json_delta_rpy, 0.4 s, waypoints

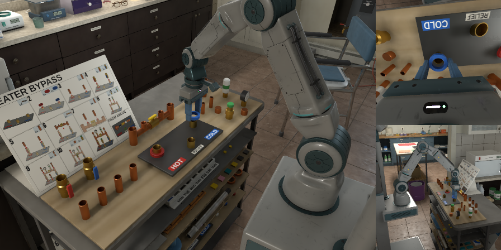R 513 -131 74, 0 0 -100, 10 99 0, 47. Base. Camera 55 705 696, 41 -71 -58, -86 -51 2

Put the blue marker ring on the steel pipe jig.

{"arm": {"position": {"x": -1.0, "y": 1.7, "z": -24.0}, "rotation": {"roll": 0.2, "pitch": -0.1, "yaw": -0.3}, "grip": 0.34}}
